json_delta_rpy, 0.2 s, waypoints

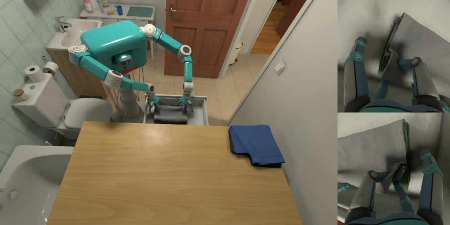R 439 84 765, 36 13 -93, -93 -2 -36, 3, tips 0 -15 122, 75 0 122, 0 2 123, -85 0 117. L 568 265 767, 20 -21 -96, 54 -79 29, 3, tips 0 17 122, 75 0 122, 0 0 122, -76 0 122. Base. Camera 1121 -348 1881, -44 36 -82, 58 81 4

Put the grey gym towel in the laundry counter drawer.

{"right": {"position": {"x": -2.2, "y": 1.0, "z": -0.5}, "rotation": {"roll": 0.0, "pitch": 0.0, "yaw": 0.1}, "grip": 0.00, "thumb": {"thumb_x": 0.0, "thumb_y": 3.0, "thumb_z": -4.0}, "index": {"index_x": 10.0, "index_y": 0.0, "index_z": -5.0}, "middle": {"middle_x": 0.0, "middle_y": -5.0, "middle_z": -8.0}, "ring": {"ring_x": -5.0, "ring_y": 0.0, "ring_z": -3.0}}, "left": {"position": {"x": -2.2, "y": 2.0, "z": -0.6}, "grip": 0.00, "thumb": {"thumb_x": 0.0, "thumb_y": -4.0, "thumb_z": -3.0}, "index": {"index_x": 9.0, "index_y": 0.0, "index_z": -4.0}, "middle": {"middle_x": 0.0, "middle_y": 3.0, "middle_z": -7.0}, "ring": {"ring_x": -9.0, "ring_y": 0.0, "ring_z": -5.0}}, "base": {"forward": -0.1, "left": 0.0, "turn_left": 0.0}}
